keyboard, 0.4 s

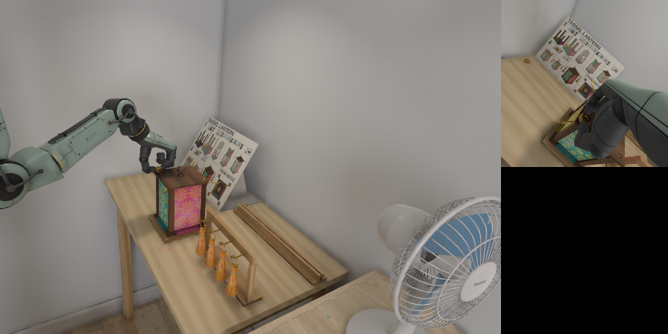R -260 468 996, 3 100 3, 72 -4 69, 8, tips 22 36 128, 24 74 130, 8 54 76, -14 52 67. Base. Camera 660, 4 39 92, 99 -10 0

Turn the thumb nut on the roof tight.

> a2 s1 e28 x8
